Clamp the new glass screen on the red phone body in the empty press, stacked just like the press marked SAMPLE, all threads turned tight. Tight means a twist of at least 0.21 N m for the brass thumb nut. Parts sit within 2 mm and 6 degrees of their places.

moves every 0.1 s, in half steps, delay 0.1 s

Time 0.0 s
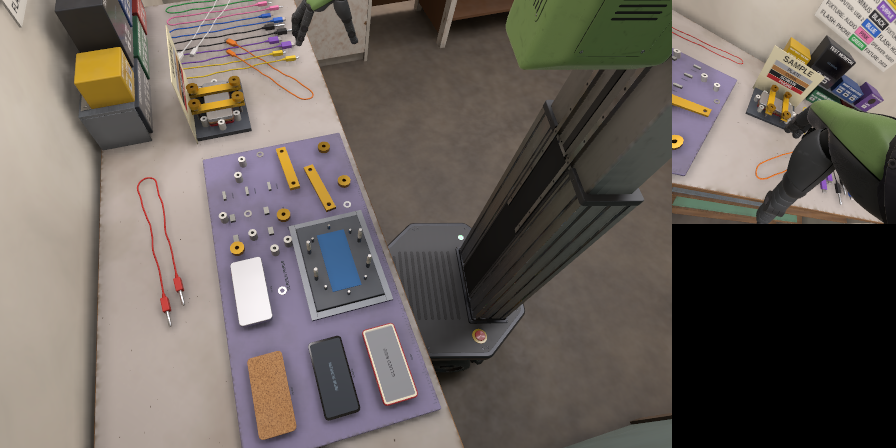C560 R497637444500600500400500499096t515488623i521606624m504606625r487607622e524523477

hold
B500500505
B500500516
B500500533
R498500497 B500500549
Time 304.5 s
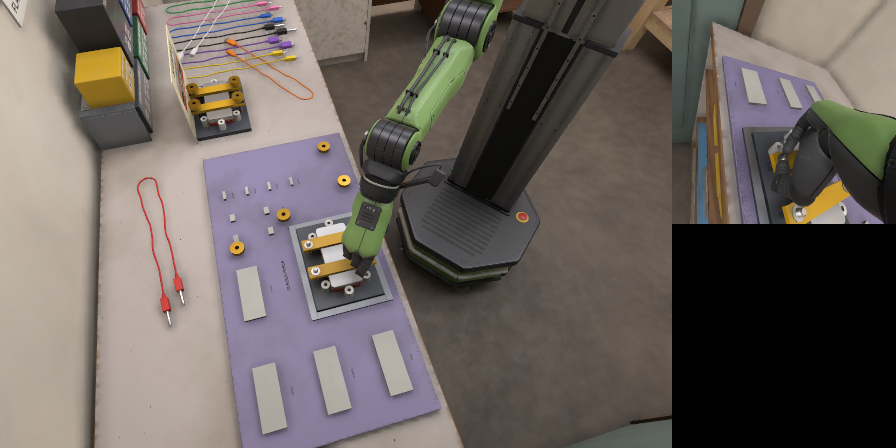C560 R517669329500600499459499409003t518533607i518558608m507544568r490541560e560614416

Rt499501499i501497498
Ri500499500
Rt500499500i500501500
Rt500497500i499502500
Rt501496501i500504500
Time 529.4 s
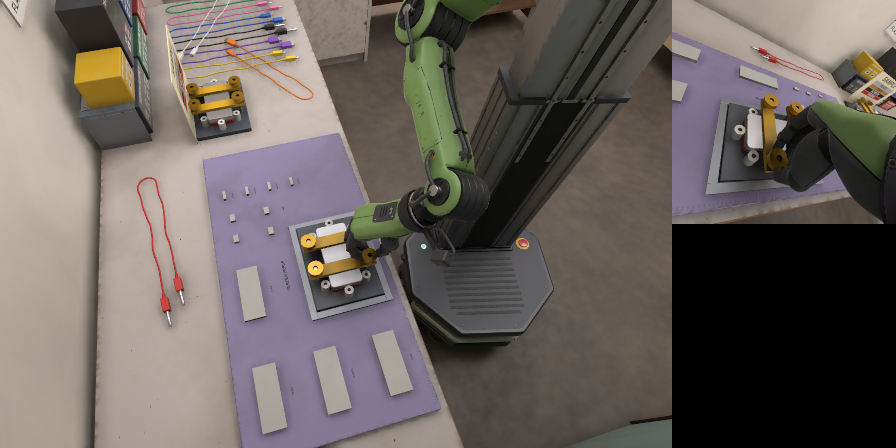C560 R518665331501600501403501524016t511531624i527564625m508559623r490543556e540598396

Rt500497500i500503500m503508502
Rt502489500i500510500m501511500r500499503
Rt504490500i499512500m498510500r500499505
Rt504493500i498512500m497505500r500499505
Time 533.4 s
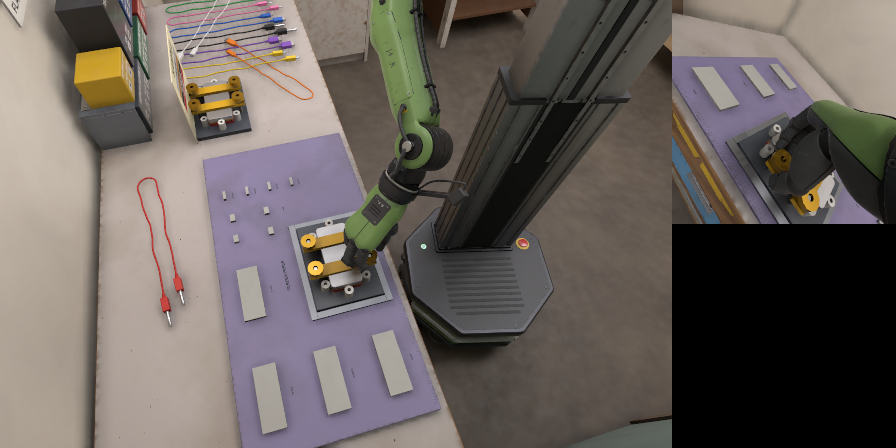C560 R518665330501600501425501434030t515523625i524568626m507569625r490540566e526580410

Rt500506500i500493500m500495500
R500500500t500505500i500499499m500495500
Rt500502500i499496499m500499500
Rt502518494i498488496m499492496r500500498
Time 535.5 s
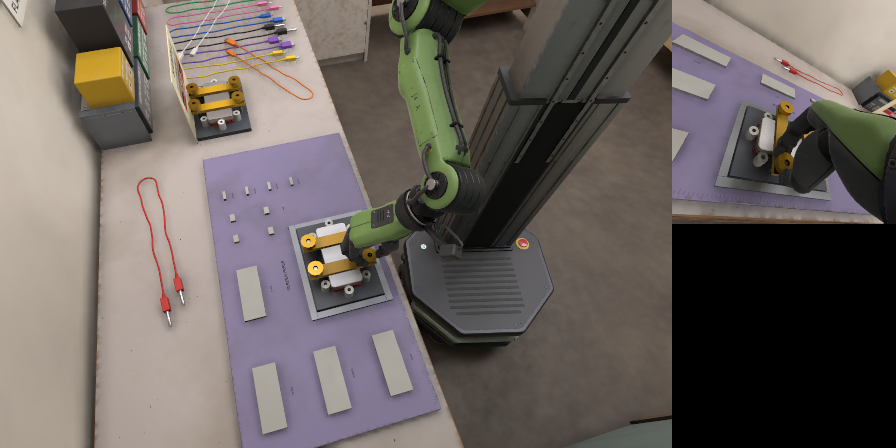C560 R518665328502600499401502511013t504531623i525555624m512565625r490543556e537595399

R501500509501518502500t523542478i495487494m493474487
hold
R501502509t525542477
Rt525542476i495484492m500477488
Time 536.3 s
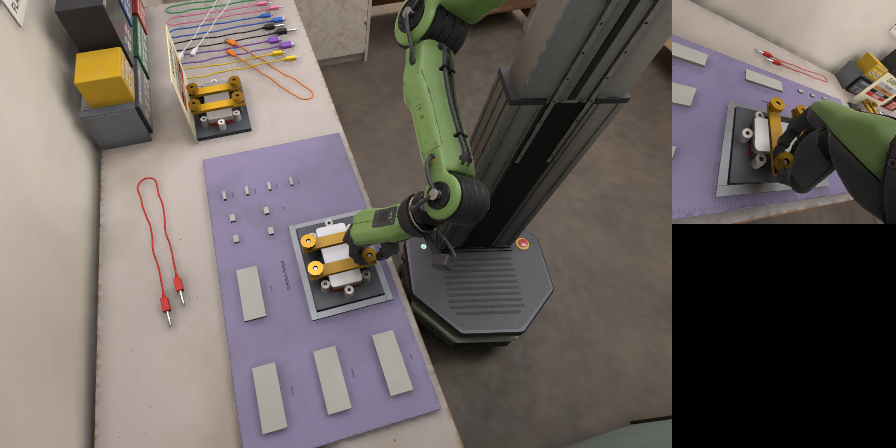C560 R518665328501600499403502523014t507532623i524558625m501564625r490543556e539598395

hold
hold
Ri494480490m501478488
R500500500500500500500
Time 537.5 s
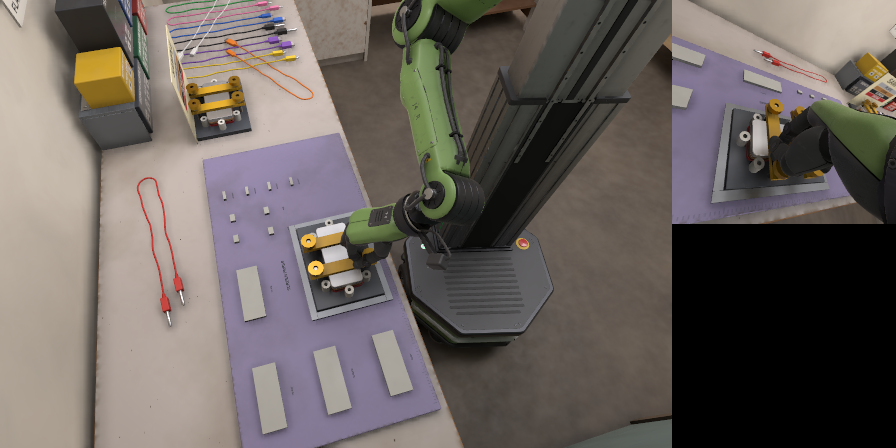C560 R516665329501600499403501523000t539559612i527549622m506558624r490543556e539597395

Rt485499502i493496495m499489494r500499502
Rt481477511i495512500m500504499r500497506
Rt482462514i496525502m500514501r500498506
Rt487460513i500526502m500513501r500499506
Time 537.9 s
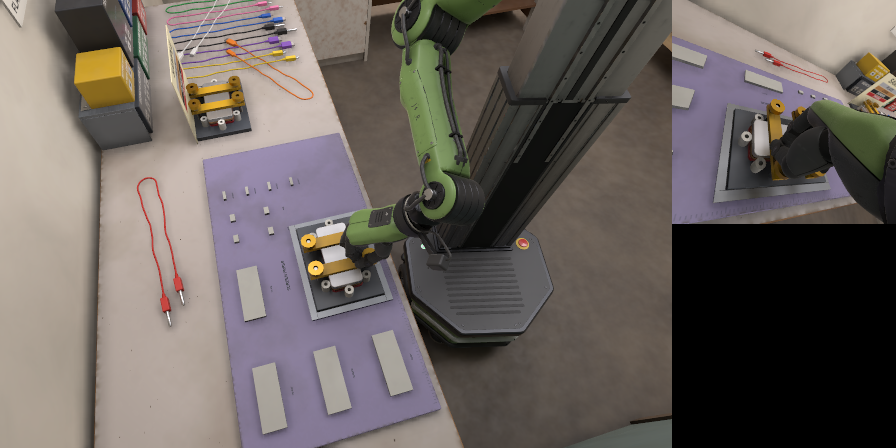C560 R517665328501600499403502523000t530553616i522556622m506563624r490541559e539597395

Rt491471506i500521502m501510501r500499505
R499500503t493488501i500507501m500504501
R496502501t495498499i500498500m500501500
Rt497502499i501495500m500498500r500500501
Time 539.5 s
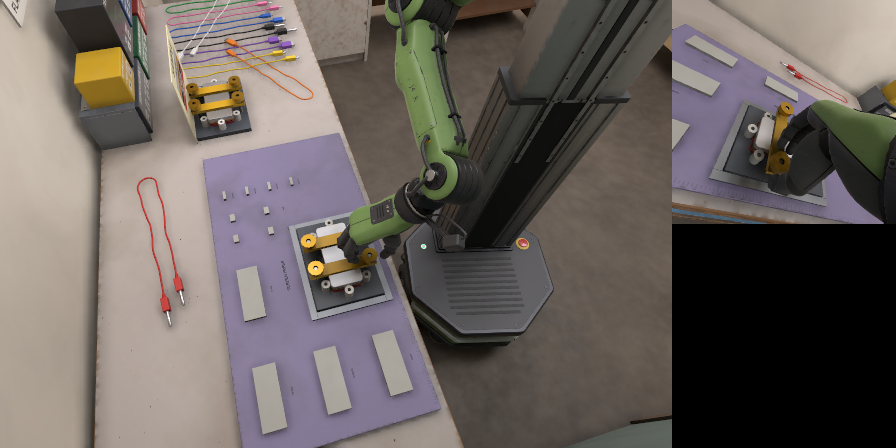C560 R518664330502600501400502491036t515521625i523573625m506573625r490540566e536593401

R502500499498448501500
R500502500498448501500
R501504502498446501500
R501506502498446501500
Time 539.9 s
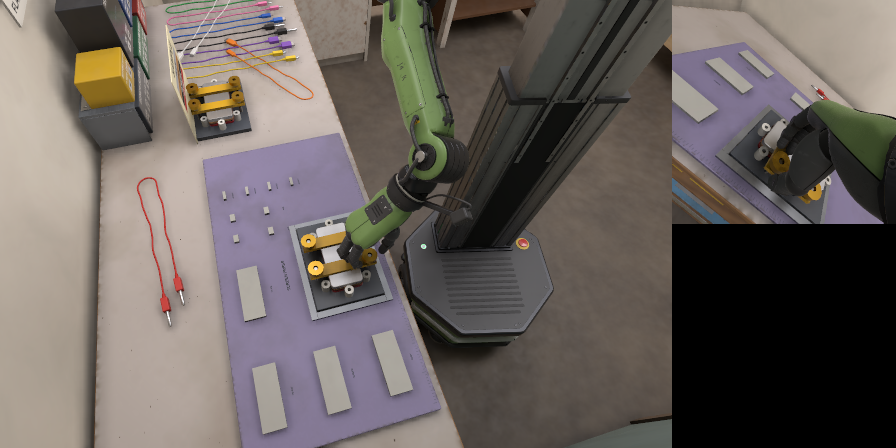C560 R518664330501600501411502455036t515521625i523573625m506573625r490540566e530586407

R501506502498458501500
R502502499500478500500
R502500499
hold
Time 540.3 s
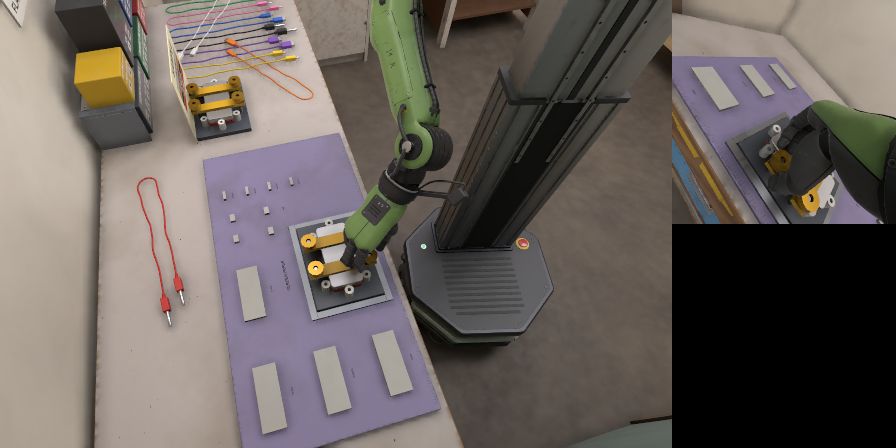C560 R518665330500600501425501434036t515521625i523573625m506572625r490540566e526580410

hold
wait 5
Rt500505499i500497500m500496500
Rt500506499i500496500m500495500
Rt500506500i500496500m500495500
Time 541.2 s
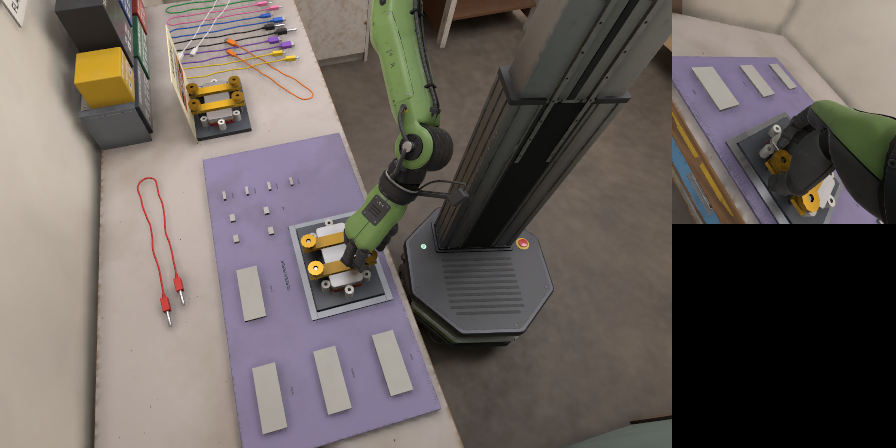C560 R518665330501600501424501435035t515522625i523572625m506572625r490540566e526580410

Ri500496500m500495500
Rt500503500i500496500m500495500
Rt500504500i500496500m500495500
Rt500501500i500496500m500494500
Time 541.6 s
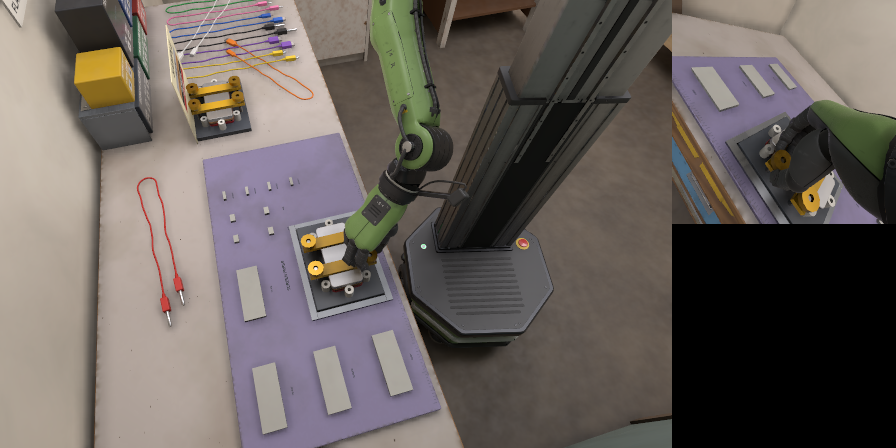C560 R518665330501600501424501434024t515527625i523567625m507566626r490540566e526580410

Ri500498500m500500499
Rt502517495i499493498m499492496r500500499
Rt504533487i498486495m499485493r500500497
Rt504535485i498484494m499483493
Rt504530488i498486495m499486494r500500497
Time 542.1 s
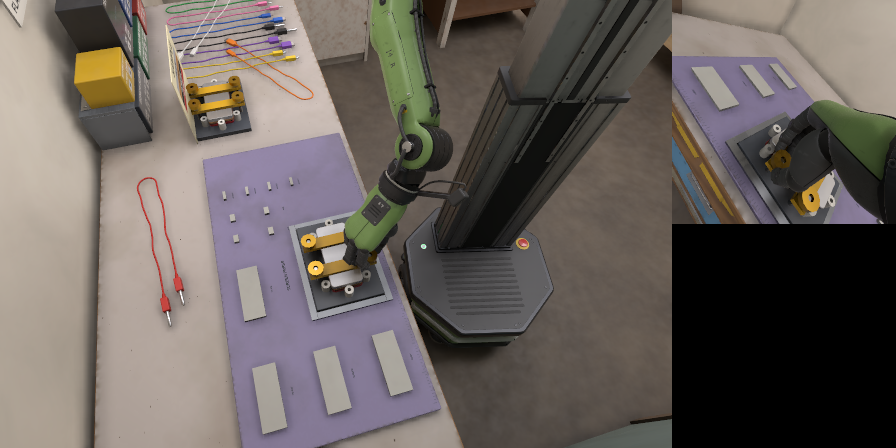C560 R518665330501600501424501434018t515530624i523564625m506563625r490540564e526580410

Rt504530488i498485495m499485494r500500497
hold
Rm500486494r500500497
hold
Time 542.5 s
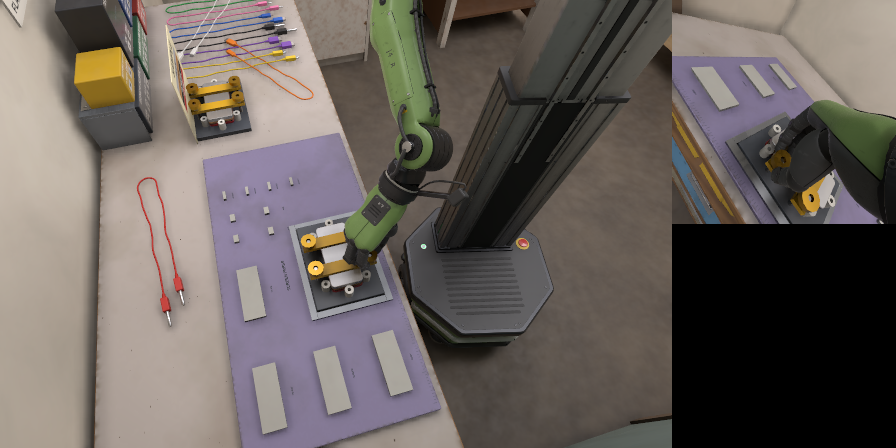C560 R518665330501600501424501434018t514530624i524564625m505562625r490540561e526580410

R500500500500508500500t504531487r500501497
R500500500501532497500
R502500499501554497500r500501498
R501500497502564499500t507536484i497483494m499483492r500501498
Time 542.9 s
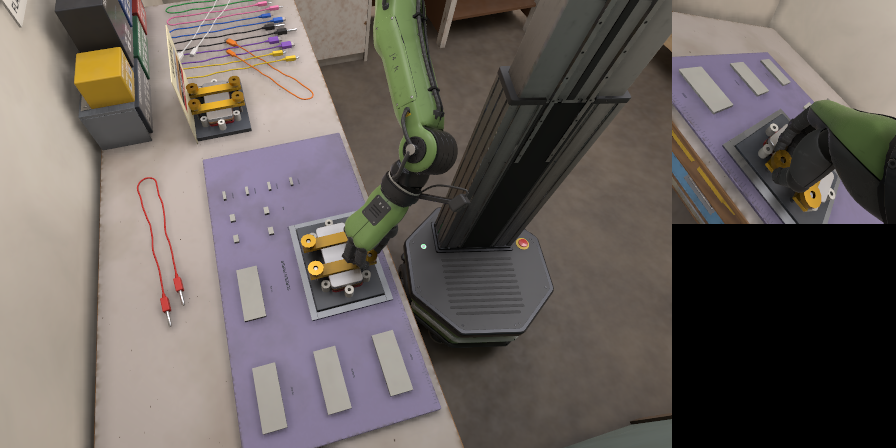C560 R518665330502600501416502446018t512530624i524563625m506563625r490541558e527582409

R499500498502568499500t510539480i497482492m499480490r500501499
R499500498502568499500t513542478i497482492m499478489r500501499
R500500500500568500500t516542478i497483493r500502499
R501500502501568502500t520542478i497485494
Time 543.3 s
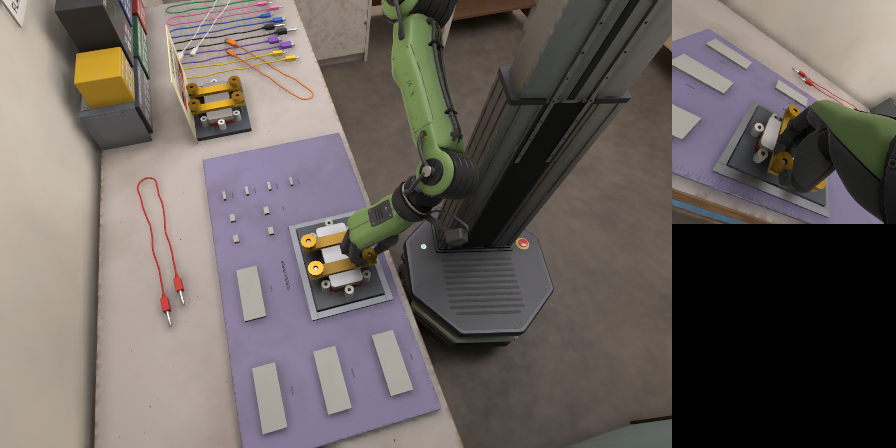C560 R518665329503600500401503490015t504531623i524559624m507564625r490542556e534592403

R501500502502560503500
R503500501501536502500t524541478
Ri495484493
Rt526539478i494483492
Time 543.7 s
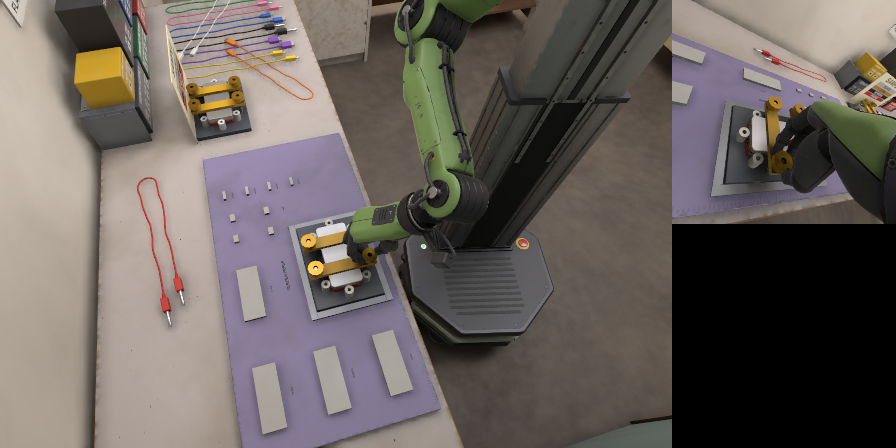C560 R518665329501600500403501523011t502534622i526559624m506562625r490544555e539597396

hold
hold
R502500496t518528490i496487495m499487494
Rt500504499i500495499m500505502
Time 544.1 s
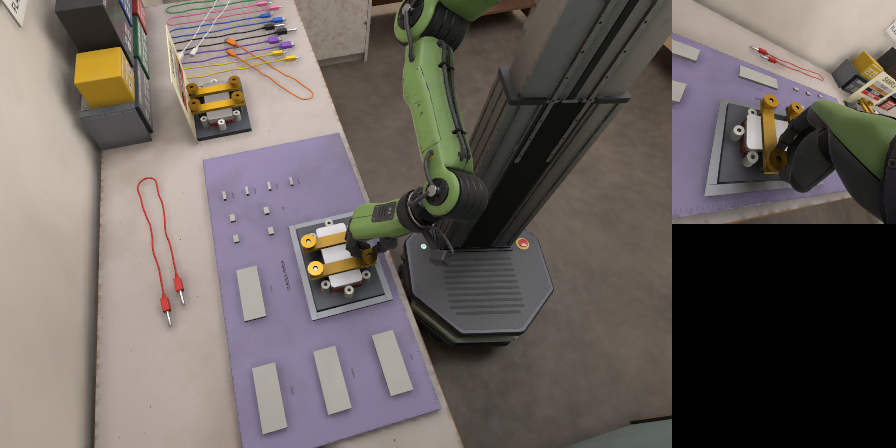C560 R518665331501600501403501524004t508537621i523563625m505549619r490544555e539597396

Rt494496500i501498499m501514506
Rt495494500i501499499m501515505
Rt497494500i501501499m501513504
Rt501491501i502503500m500509502r500499501
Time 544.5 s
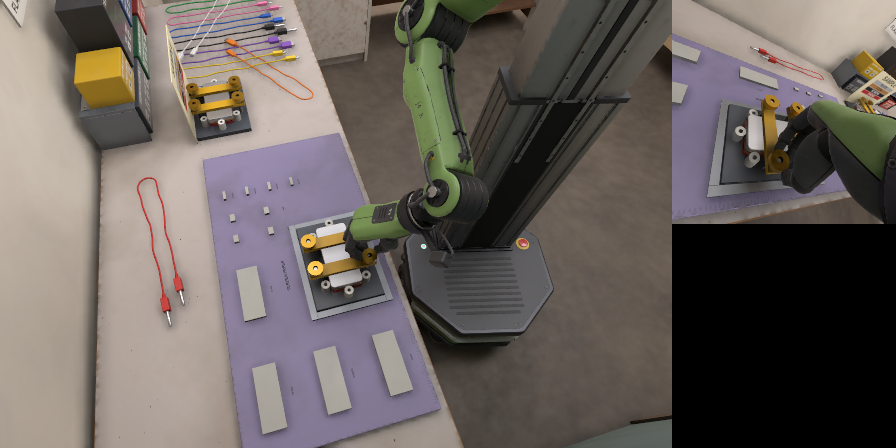C560 R518665330501600500403501524015t502533622i525564624m506562624r490544555e540598396

Rt508487502i501511501m500509501r500498505
R502498499500500500500t512489502i499510501
Rt509495502i498509501r500499505
Rt505500501i498503500r500499505
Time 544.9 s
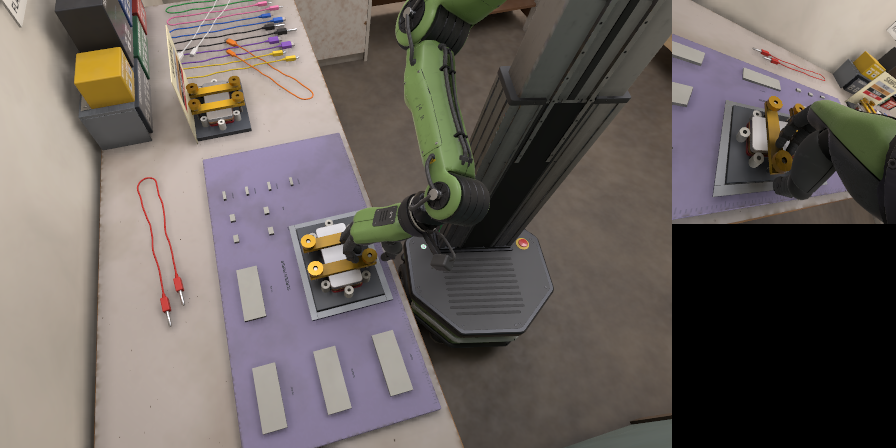C560 R518665329501600500403501524037t511520624i525573625m506572625r490542560e540598395

Rt502502500i499498500r500499505
Rt502501500r500499504
R501500502
Ri500498500
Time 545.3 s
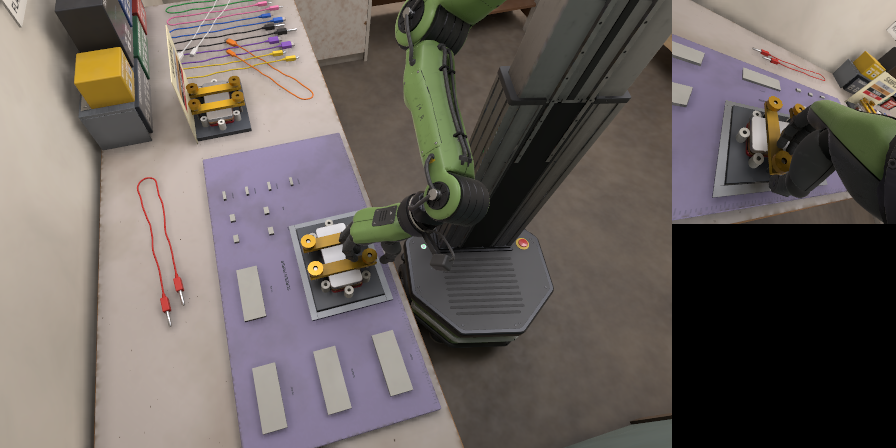C560 R518665329501600500403501524036t514521624i523573625m506573625r490540565e540598395

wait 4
Ri500501500
hold
hold
R501498502499478498500
R501496502499458498500
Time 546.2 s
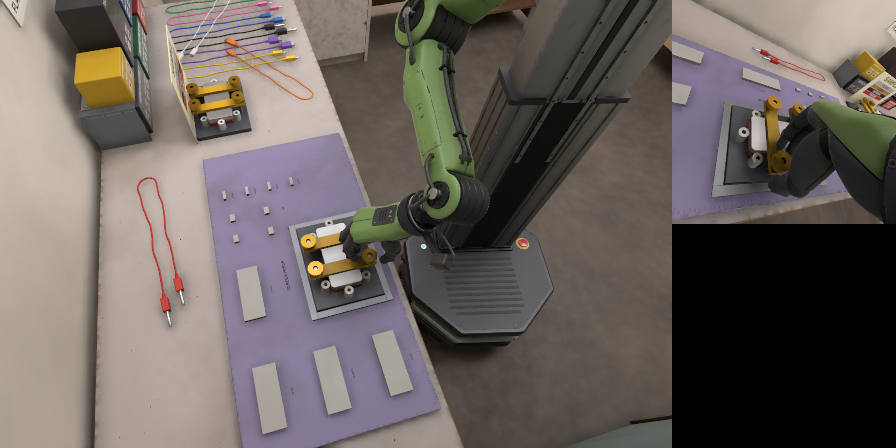C560 R518665329501600500403501524036t515521624i523572625m506573625r490540566e540598395

R501494504499448498500
R501496502500446500500
R501498502500446500500
R502500499500446500500
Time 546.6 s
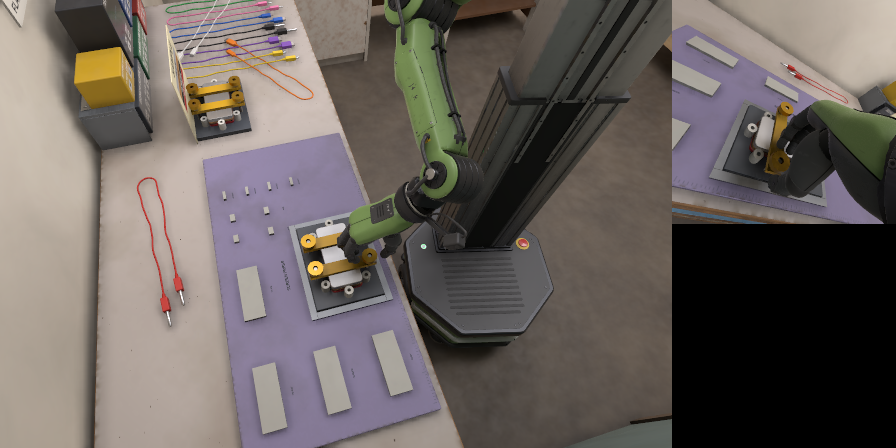C560 R518664330502600500400502491036t515521624i523572625m506573625r490540566e535592403

R503502501500446500500
R502502499498448501500
R501504502498448501500
R501506502498450501500
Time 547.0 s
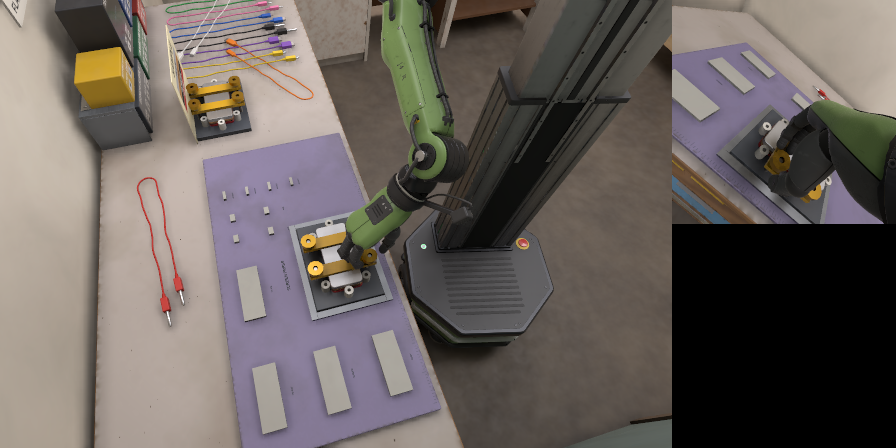C560 R518664329501600501411502454036t515521624i523572625m506573625r490540566e529585408

R501504502498468501500
hold
hold
R500500500
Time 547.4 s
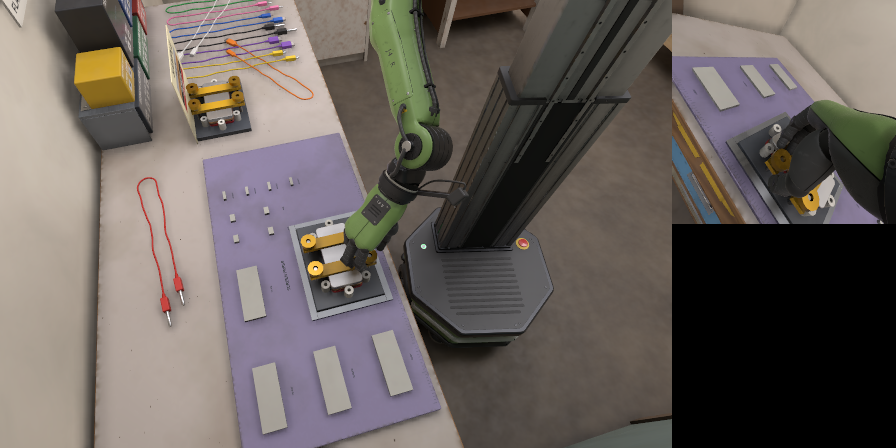C560 R518665330501600501425501434036t515521624i523572625m506572625r490540566e526580410

hold
R500500500500500500500
Rt500505500i500496500m500495500
hold
Ri500496500m500495500
Rt500504500i500496500m500495500
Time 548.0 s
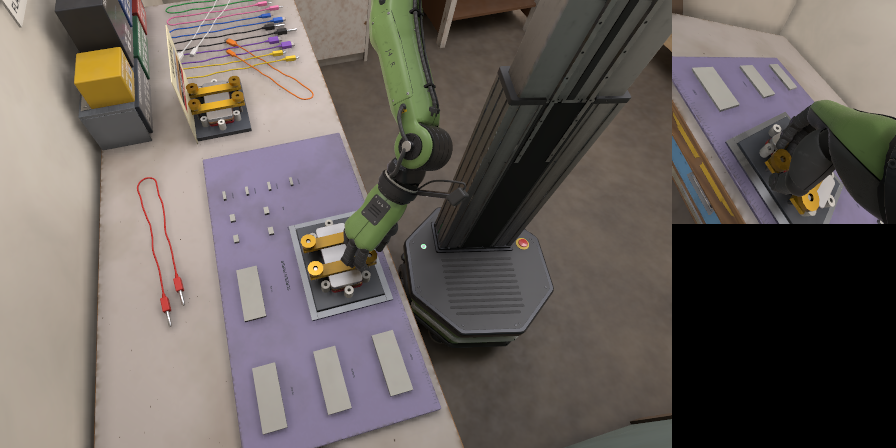C560 R518665330501600501425501434030t515524624i524569625m506569625r490540566e526580410

Rt500504500i500496500m500495500
Rt500504500i500496500m500495500
Rt500504500i500501500m501500500
Rt500504499i500498499m500498499
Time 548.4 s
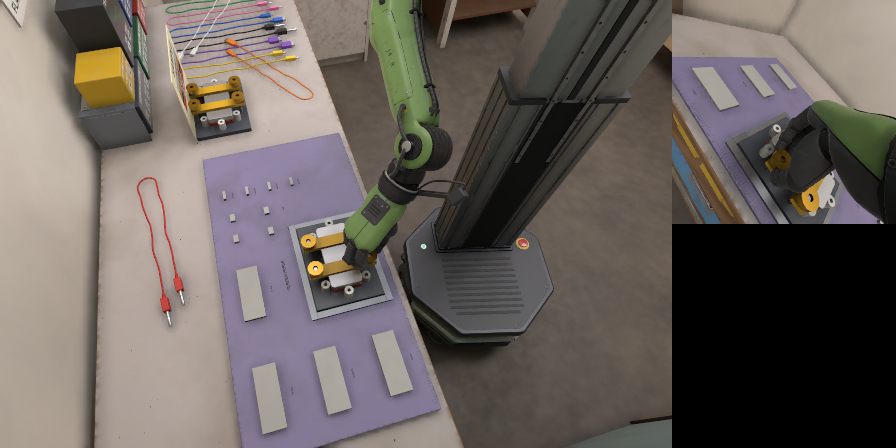C560 R518665330501600501425501434022t515528624i524566625m506565626r490540566e525580410

Rt502520493i499489497m500490496r500500498
Rt504534485i498481494m499481492r500500497
Rt505540480i497477492m499478489
Rt505539480r500500497
Rt505540479r500500497
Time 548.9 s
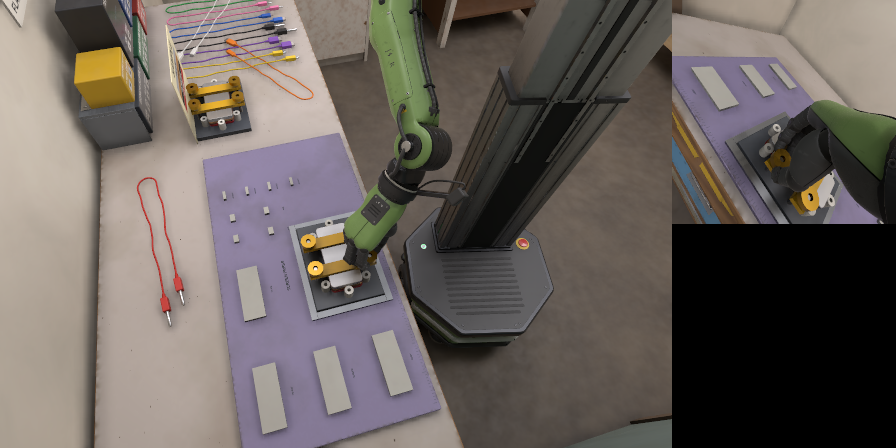C560 R518665330501600501425501434017t515531624i525565625m508563625r490540563e526580410

R503500498t506540479m497479490
Rr500500497
hold
R505500497499514498500
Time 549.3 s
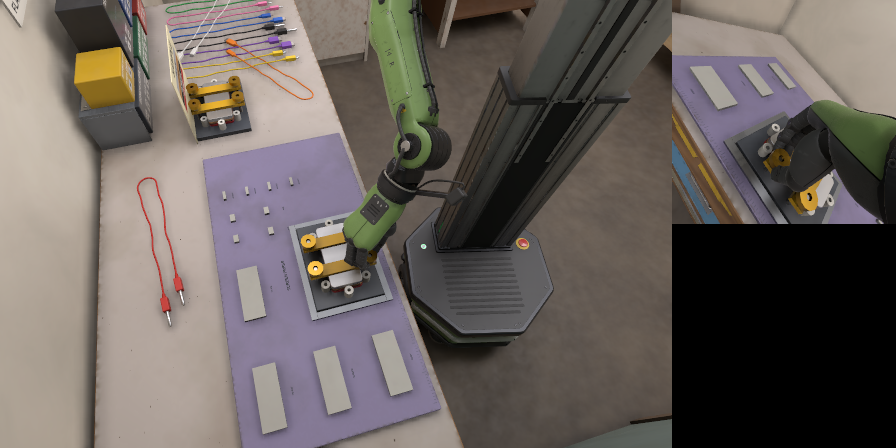C560 R518665330501600501424501435017t515531624i526564625m511563625r490540559e525580410

R505500497501540497500m494479489r500501498
R504500495501558497500
R502500496502566499500t510540479m498479489r500501498
R499500496502566499500t513539479i494478491m505489495r500501499
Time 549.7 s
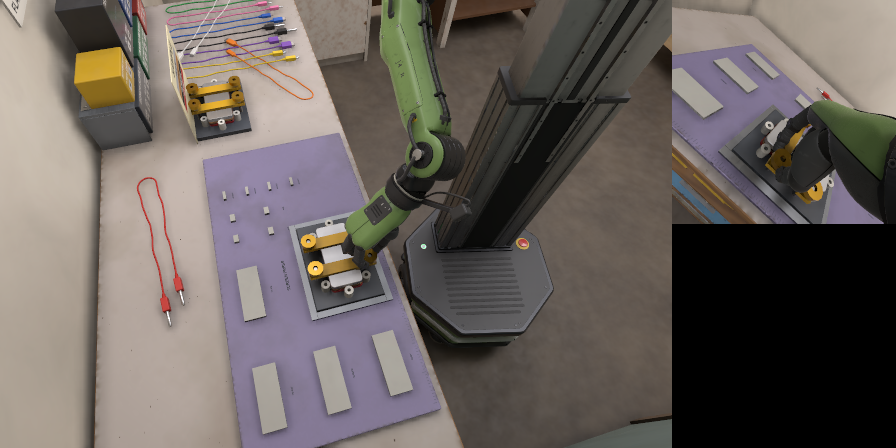C560 R518665330502600501409502459011t509533623i526563625m500556622r490541557e529585408

R498500494502568499500
R498500494501568502500
R501500494501568502500t518539479m501486493r500501499
R503500493499554503500
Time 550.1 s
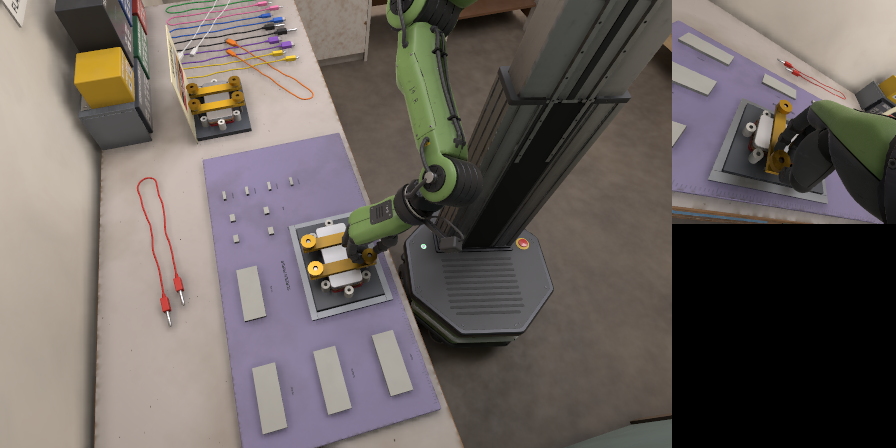C560 R518665330502600500400502506010t506535622i523563625m505557623r490542556e536594401

R502500489498528501500
R500500486t514536481i497477491m500487494
R500500486500502500500
hold
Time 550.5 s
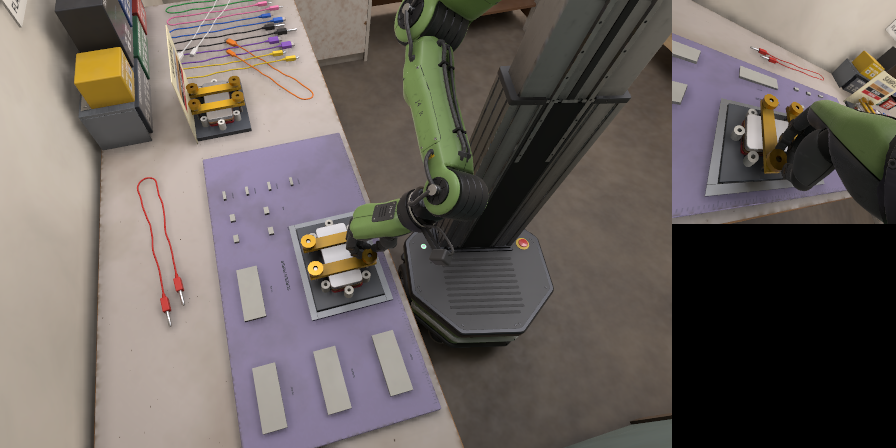C560 R518665331501600500403501524001t505541620i523562625m507551621r490543555e539597396

Rt515534482i497476491m497487493
hold
R501502494500500500500 B500500500
Rt515535481m498484492
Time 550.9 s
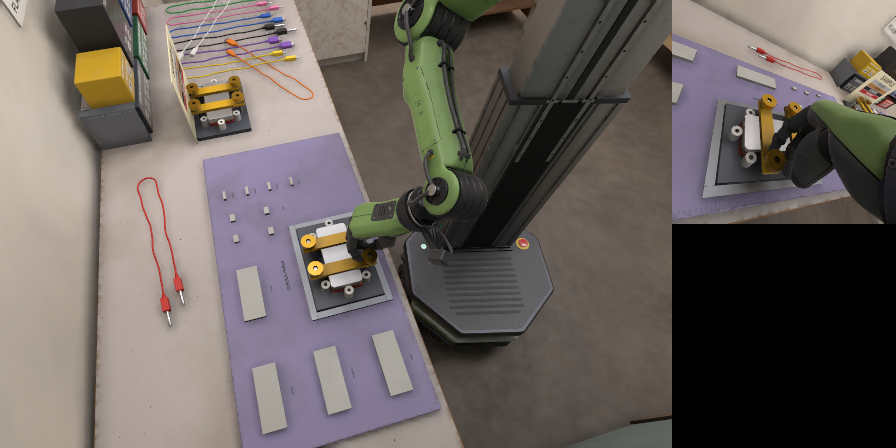C560 R517665331501600501403500525000t505543620i532558625m506552623r490543555e540598396

Ri488480492m498483491
hold
Rt516534481i490478491m498482490
Rt515526484i496475488m497480488
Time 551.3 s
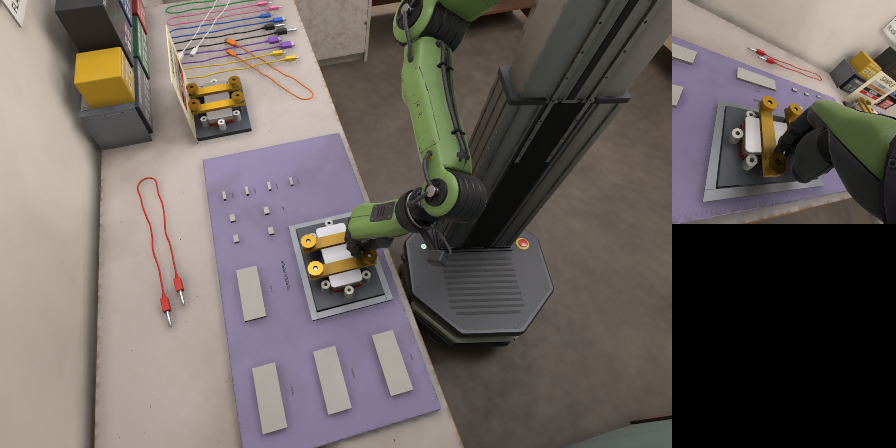C560 R517665331500600501403500525000t505552618i521558625m507554625r490543555e539597396

R511502498i498477489m497479488
Rt514524484i496479490m497479488
Rt513522485m497479488
Rt511510493i498488495m498488493r500499502
